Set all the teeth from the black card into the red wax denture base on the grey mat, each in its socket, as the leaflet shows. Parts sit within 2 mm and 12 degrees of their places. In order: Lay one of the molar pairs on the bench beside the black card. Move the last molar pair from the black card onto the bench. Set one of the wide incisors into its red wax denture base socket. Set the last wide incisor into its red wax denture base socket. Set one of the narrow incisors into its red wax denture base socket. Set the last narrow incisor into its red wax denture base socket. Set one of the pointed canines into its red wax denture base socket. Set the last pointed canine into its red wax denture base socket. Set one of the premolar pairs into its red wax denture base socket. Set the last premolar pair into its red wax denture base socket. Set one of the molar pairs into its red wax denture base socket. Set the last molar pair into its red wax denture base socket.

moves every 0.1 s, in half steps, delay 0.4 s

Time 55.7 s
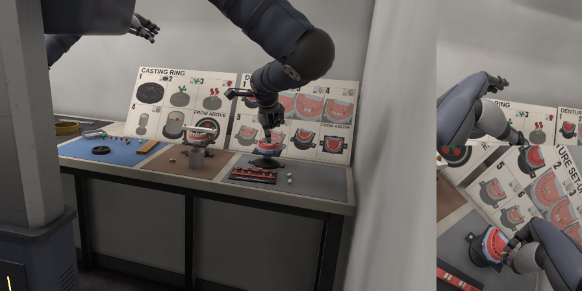C518 R542578511520598502521494598000t515539624i516555625m506544566r490541559l478540554e538509410 L445505564582555517500529404096t515512623i521394624m504394625r487393622l472396602e358535490

R500508500
R500506500
R500506500
R500506500
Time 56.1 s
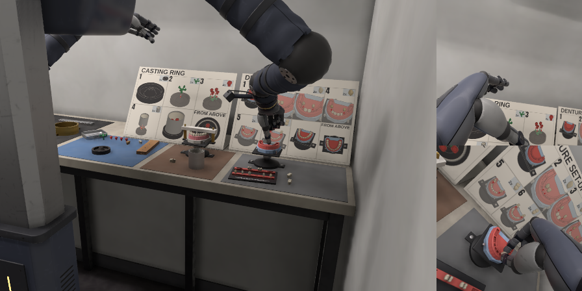C518 R542580511520598502523493597000t515539624i516555625m506544566r490541559l478540554e536511410 L445505564582555517500529404096t515512623i521394624m504394625r487393622l472396602e358535490

hold
hold
hold
Rt500503499i500498499
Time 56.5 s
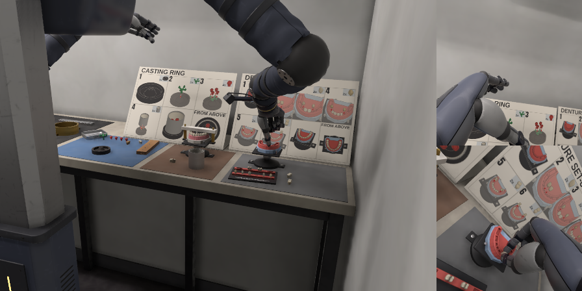C518 R542581511520598502523494597000t515539624i516555625m506544566r490541559l478540554e535512410 L445505564582555517500529404096t515512623i521394624m504394625r487393622l472396602e358535490

Rt501500500i500499500
Rt500498500i500502500
Rt500497500i500503500
Rt500496500i500504500
Rt500494500i499506500m500500502r500500502l500500501
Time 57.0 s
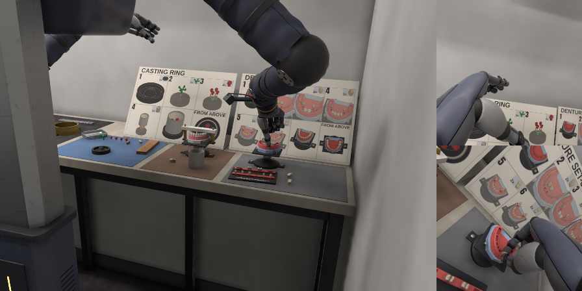C518 R542581511520598502523493597000t515539624i516555625m507544566r490541559l478540554e535512410 L445505564582555517500529404096t515512623i521394624m504394625r487393622l472396602e358535490

Rm500500505l500499503
Rl500499504
Rm500500505r500500502l501499504
Rt500499500m500500502r500500502
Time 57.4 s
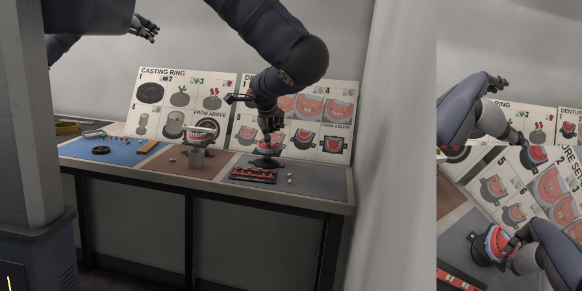C518 R542581511520598502523493597000t515536624i516558625m507544566r490541559l478540554e535512410 L445505564582555517500529404096t515512623i521394624m504394625r487393622l472396602e358535490

Rm500500502r500500502
Rm500500502r500500502l500500501
R500494500r500500502
R499484498r500500502
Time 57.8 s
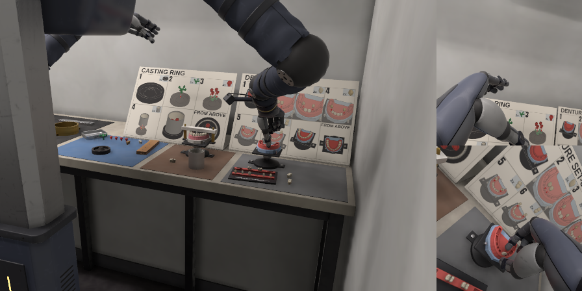C518 R542581511520598502523493597006t515531624i515562625m507543573r490541563l479539558e535512410 L445505564582555517500529404096t515512623i521394624m504394625r487393622l472396602e358535490

R494476492
R486472482498500501500
R473480464498502501500
R460494444496506502500
R452512432496506500500
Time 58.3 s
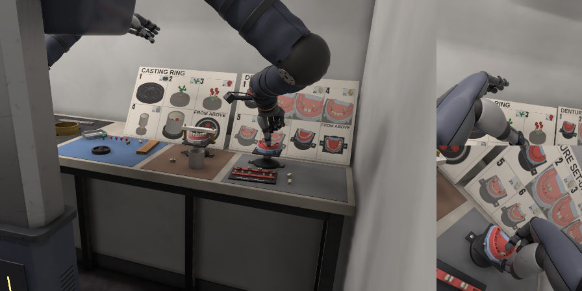C518 R542579511520598502523493597007t515531624i515562625m507543574r490541565l478539559e536510409 L445505564582555517500529404096t515512623i521394624m504394625r487393622l472396602e358535490

R451530434496506500500
R457548443495508502500e466518467
R467564456495508502500e464526479
R479564472496506500500
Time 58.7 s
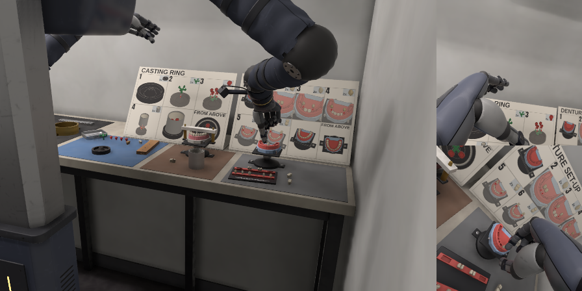C518 R535576501519598500526495596007t515531624i515562625m507543574r490541566l478539559e535508400 L445505564582555517500529404096t515512623i521394624m504394625r487393622l472396602e358535490

R489552485
R496534495
R497518499
hold
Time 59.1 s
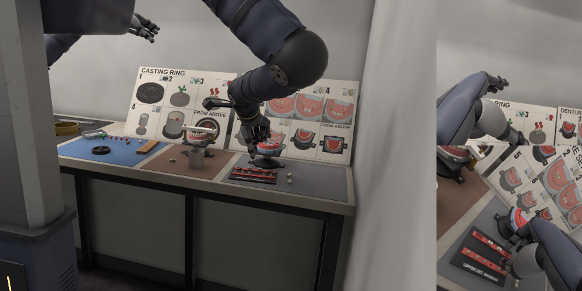C518 R527588490518598495531499595007t515531624i515562625m507543574r490541566l478539559e527513395 L445505564582555517500529404096t515512623i521394624m504394625r487393622l472396602e358535490

hold
R500500500
hold
hold
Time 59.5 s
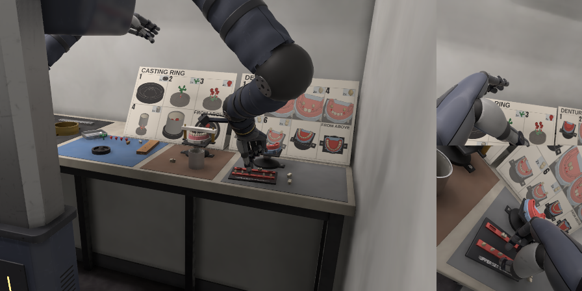C518 R526594488519598494532499595007t515531624i515562625m507543574r490541566l478539559e524516395 L445505564582555517500529404096t515512623i521394624m504394625r487393622l472396602e358535490

R500508500
R500516500
R500518500
R500512500
R500506500
hold
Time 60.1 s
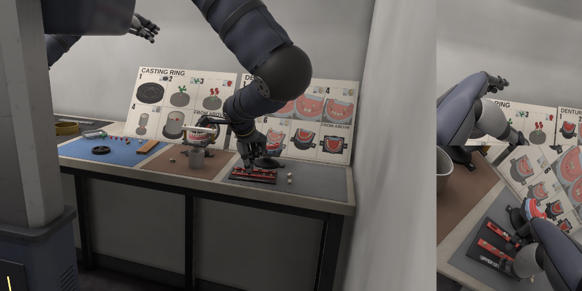C518 R526596488518598494532500595007t515531624i515562625m507543574r490541566l478539559e524516395 L445505564582555517500529404096t515512623i521394624m504394625r487393622l472396602e358535490

hold
Rt500504500i500496500
Rt500505500i501495500
Rt500505500
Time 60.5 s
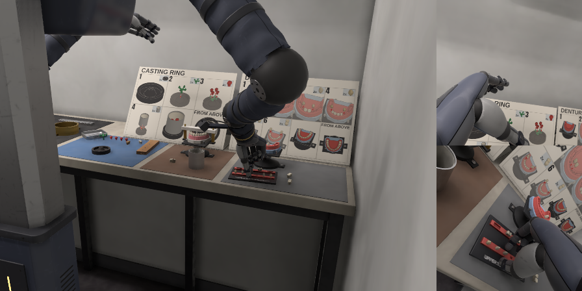C518 R526598488518598494532500595007t515531624i515562625m507543574r490541566l478539559e523517395 L445505564582555517500529404096t515512623i521394624m504394625r487393622l472396602e358535490

Rt500505500i501495500
Rt500504500i500499500
Rt500504500
Rt500503499i500495499m500500499
Rt500505498i501492498m500500497r500500498l501500498
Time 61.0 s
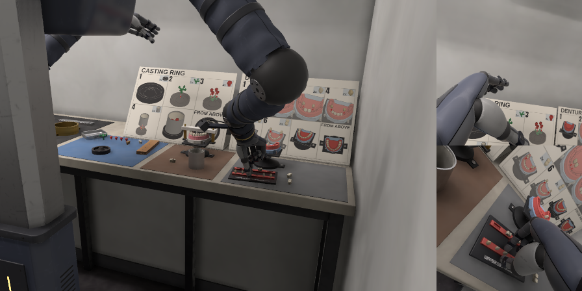C518 R526597488518598494532499595000t515536624i516558626m507543574r490541566l478539559e523517395 L445505564582555517500529404096t515512623i521394624m504394625r487393622l472396602e358535490

Rr500500497
Rt500505499i501492498m500500497l501500497
Rm500500497r500500497
Rt501505499i501494498m500500497r500500497l500500498
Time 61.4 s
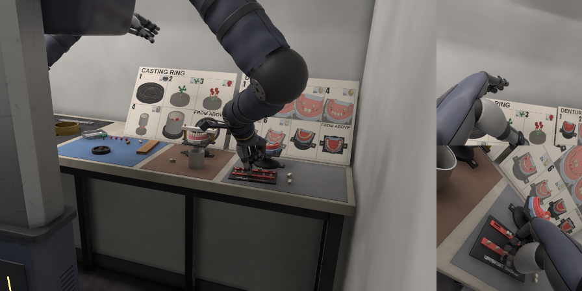C518 R526597488519598494532499595000t515539624i516557626m507543573r490541565l479539559e523517395 L445505564582555517500529404096t515512623i521394624m504394625r487393622l472396602e358535490

Rt501506498i501493498m500500497l500501498
Rm500500497r500501498
R499498498
R499496498
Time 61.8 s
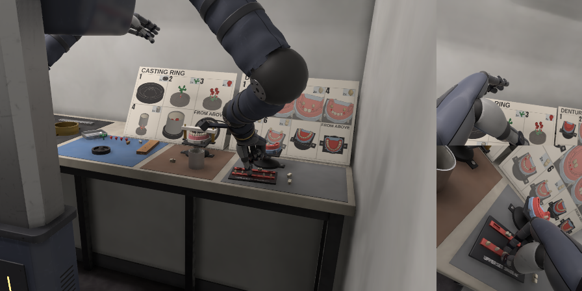C518 R526597489519598494532499595000t515539624i516555626m507544569r490540562l479539556e523517395 L445505564582555517500529404096t515512623i521394624m504394625r487393622l472396602e358535490

R500492500
R500486500
R503472501500502500500
R504456505500504500500
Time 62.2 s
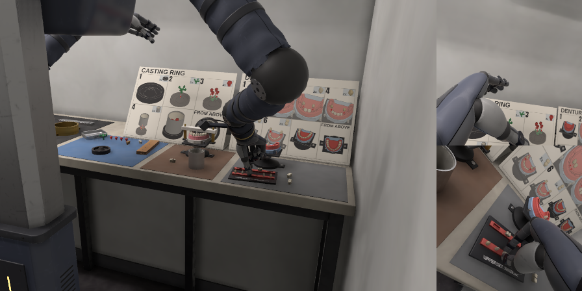C518 R526597488518598494532499595000t515540624i516555626m507544567r490541560l479540554e523517395 L445505564582555517500529404096t515512623i521394624m504394625r487393622l472396602e358535490

R510438517502512499500
R519428533504520498500e513498518
R528436549504524498500
R537450564504526498500
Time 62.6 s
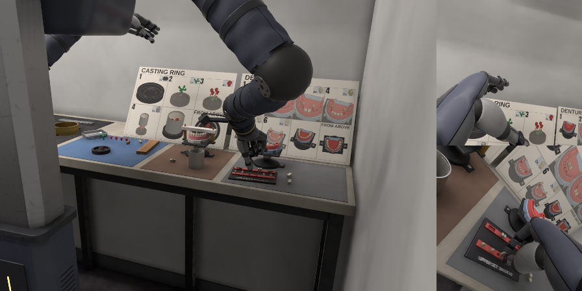C518 R526591489518598494533499594000t515540624i516554626m507544567r490541560l479540554e525515394 L445505564582555517500529404096t515512623i521394624m504394625r487393622l472396602e358535490

R541470572504526498500
R542488571504522498500
R533506555504514498500
R520514535502506499500
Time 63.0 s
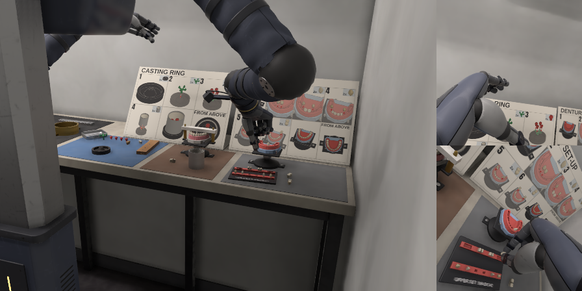C518 R532577499518598494549496587000t515540624i516554626m507544567r490541560l479540554e526518402 L445505564582555517500529404096t515512623i521394624m504394625r487393622l472396602e358535490

R509512516
R503506507502502499500
hold
hold
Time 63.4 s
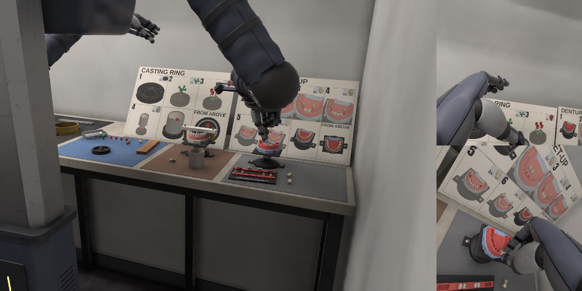C518 R539577511518598494559494581000t515540624i516554626m507544567r490541560l479540554e524524414 L445505565582555517500529404096t515512623i521394624m504394625r487393622l472396602e358535490

hold
R501502497499502498500
R501504497500504500500
R499506498500504500500
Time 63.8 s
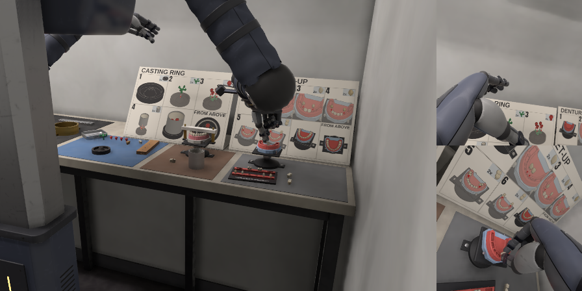C518 R540578512518598494560494580000t515540624i516554626m507544567r490541560l479540554e523525415 L445505564582555517500529404096t515512623i521394624m504394625r487393622l472396602e358535490

R500508500
R500508500
R500508500
R499508498
R500506500
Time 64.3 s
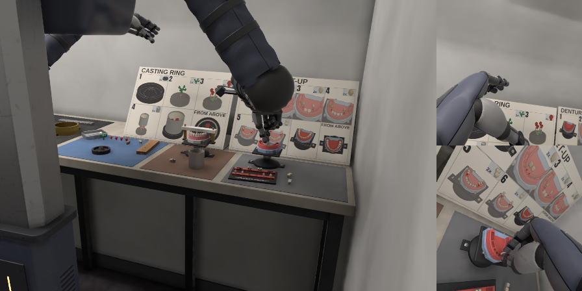C518 R540579512519598493561494579000t515540624i516554626m507544567r490541560l479540554e522525415 L445505564582555517500529404096t515512623i521394624m504394625r487393622l472396602e358535490

R500504500
hold
hold
hold
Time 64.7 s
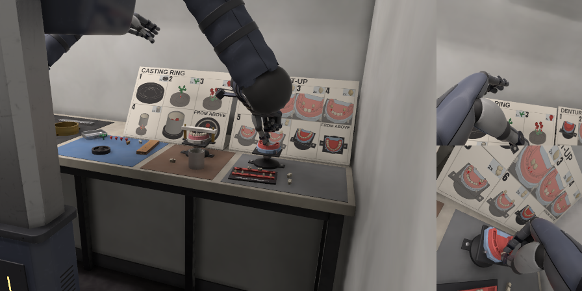C518 R540581512519598493561494579000t515540624i516554626m507544567r490541560l479540554e521526415 L445505564582555517500529404096t515512623i521394624m504394625r487393622l472396602e358535490

Rt501503499i501497499
Rt501500500i500499500
Rt500498500i500502500
Rt500497500i500503500
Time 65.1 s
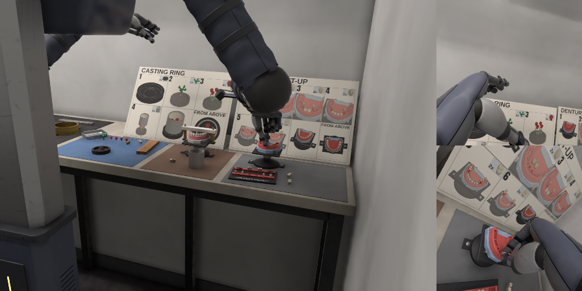C518 R540581512519598493561494579000t515540624i516554626m507544567r490541560l479540554e521526415 L445505564582555517500529404096t515512623i521394624m504394625r487393622l472396602e358535490

Rt500496500i500504500
Rt500493500i499507500m500500502r500500502l500500501
Rt500495500r500499503l500500502
Rt500496500m500500502r500499505l500500503
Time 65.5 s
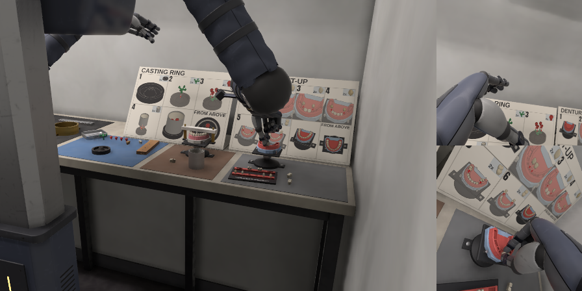C518 R540581512519598493561494579000t515538624i516556626m507544567r490541560l479540554e521526415 L445505564582555517500529404096t515512623i521394624m504394625r487393622l472396602e358535490

Rm500500502r500499503l500500502
Rm500500502r500500502l500500502
Rm500500502r500500502
Rm499500502
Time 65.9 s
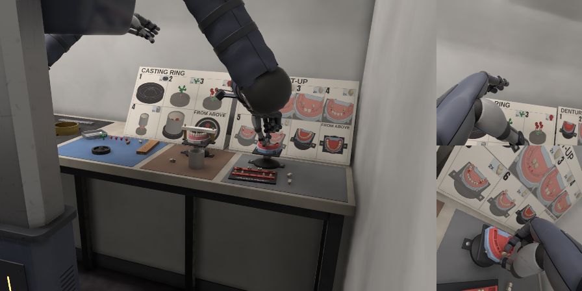C518 R540581512519598493561494579005t515532624i516562626m507544568r490541562l478540556e521526415 L445505564582555517500529404096t515512623i521394624m504394625r487393622l472396602e358535490

R498492501m499500502l500500501
R498482501m500500502
R499474492m500500502
R497474477500498500500m500500502l501499501e519480478
R494482457498492501500e524470456
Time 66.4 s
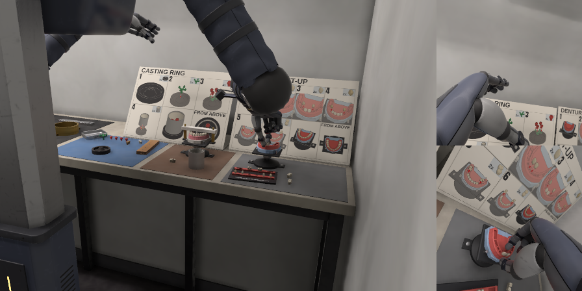C518 R540581512519598493561494579007t515531624i515563626m506543571r490540566l478540558e521526415 L445505564582555517500529404096t515512623i521394624m504394625r487393622l472396602e358535490

R492496432497484503500
R488512420497476503500
R487530422495472502500
R489548435495470502500
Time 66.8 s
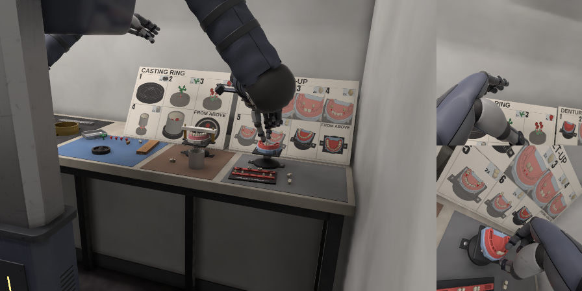C518 R539576509519598494560494580007t515531624i515563626m506543573r490540566l479539559e525522410 L445505564582555517500529404096t515512623i521394624m504394625r487393622l472396602e358535490

R491564449495472502500
R494564468496480502500
R497552484498490501500
R499532494500496500500
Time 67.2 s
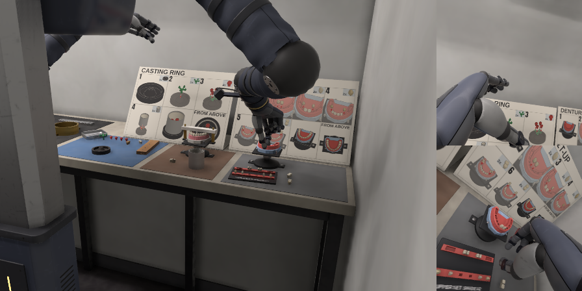C518 R537580492518598494544497590007t515531624i515563626m506543574r490540566l479539560e530511395 L445504564582555517500529404096t515512623i521394624m504394625r487393622l472396602e358535490

R499516498500498500500
R500506500
hold
R500500500
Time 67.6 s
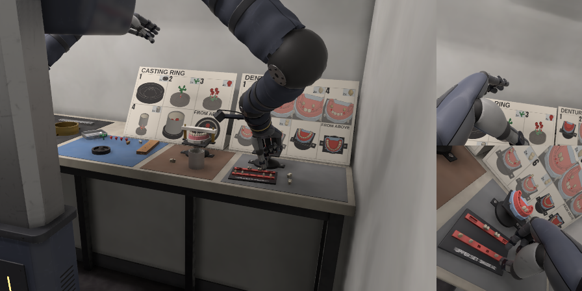C518 R536593486518598494532500595007t515531624i515563626m506543574r490540566l479539560e528511393 L445505564582555517500529404096t515512623i521394624m504394625r487393622l472396602e358535490

hold
hold
R500508500
R500516500
R500516500
